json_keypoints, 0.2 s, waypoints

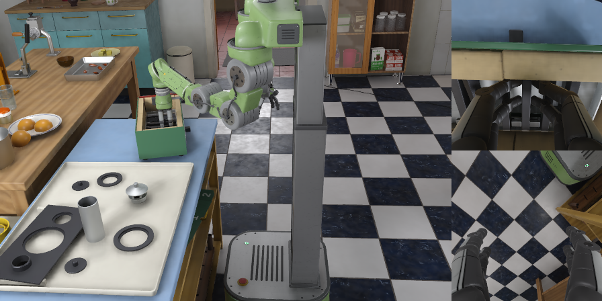R 65 -597 724, 0 0 -100, 69 72 0, 126, tips 18 -74 147, 18 74 147, -18 74 147, -18 -74 147. L 471 -172 855, 0 -1 -100, -23 97 0, 12, tips 19 14 146, 18 -14 146, -18 -14 146, -18 14 146. Base. Camera -19 1634 1756, 12 -86 -49, -99 -10 -5
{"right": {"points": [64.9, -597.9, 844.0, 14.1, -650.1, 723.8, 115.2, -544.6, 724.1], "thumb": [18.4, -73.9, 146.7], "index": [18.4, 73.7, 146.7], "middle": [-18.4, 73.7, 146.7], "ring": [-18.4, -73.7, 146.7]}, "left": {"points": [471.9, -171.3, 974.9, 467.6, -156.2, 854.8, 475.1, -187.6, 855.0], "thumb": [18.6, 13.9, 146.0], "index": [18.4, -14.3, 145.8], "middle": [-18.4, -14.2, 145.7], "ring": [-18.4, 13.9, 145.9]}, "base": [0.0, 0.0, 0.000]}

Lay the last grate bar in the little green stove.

{"right": {"points": [65.1, -596.8, 844.3, 14.7, -650.1, 724.5, 114.7, -543.6, 724.1], "index": [18.4, 73.6, 146.7], "middle": [-18.4, 73.6, 146.7], "ring": [-18.4, -73.6, 146.7]}, "left": {"points": [472.3, -171.3, 975.0, 467.5, -155.3, 855.0, 475.2, -188.5, 855.1], "thumb": [18.6, 14.8, 145.7], "index": [18.4, -14.5, 145.4], "middle": [-18.4, -15.0, 145.3], "ring": [-18.4, 14.2, 145.5]}, "base": [0.0, 0.1, 0.000]}
